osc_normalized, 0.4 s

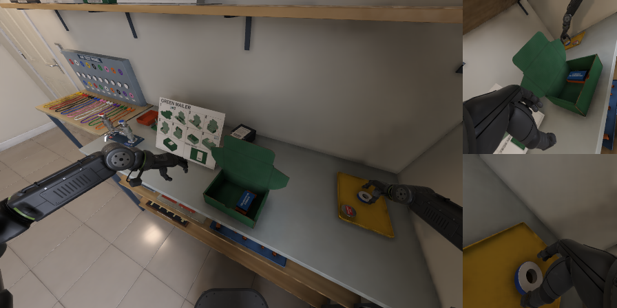R 492 -614 37, 5 -2 -100, 94 -33 6, 68, tips 12 0 104, 20 79 107, 6 81 105, -8 34 56, -18 33 50. L 490 198 192, 10 -14 -99, -53 83 -17, 48, tips 13 -9 104, 18 -70 105, 3 -70 105, -11 -71 102, -23 -72 92. Base. Head 0 45. Camera 135 -1 653, 71 0 -71, 0 -100 0

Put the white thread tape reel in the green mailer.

[0.006, 0.002, -0.071, 0.000, 0.000, 0.000, -0.50, 0.000, 0.036, 0.000, -0.003, 0.032, -0.002, 0.000, -0.035, 0.000, 0.000, 0.000, 0.000, 0.000, 0.000, 0.000, 0.000, 0.000, 0.000, 0.000, 0.000, 0.000, -0.20, 0.000, 0.000, 0.000, 0.000, 0.000, 0.000, 0.000, 0.000, 0.000, 0.000, 0.000, 0.000, 0.000, 0.000, 0.000, 0.000, 0.000, 0.000, 0.000, 0.000]
